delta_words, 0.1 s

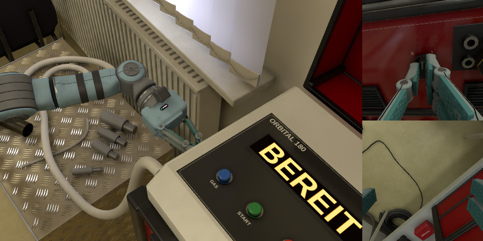R -94 654 -124, 0 100 0, 17 0 99, 120. L 37 664 439, 65 17 -74, -76 12 -63, 8. Camera 1781, -1 78 62, 100 1 0

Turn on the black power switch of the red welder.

R down 1 near 1 tipaway 0 L right 1 near 1 tipaway 17 cw 4 tipright 19 close 8
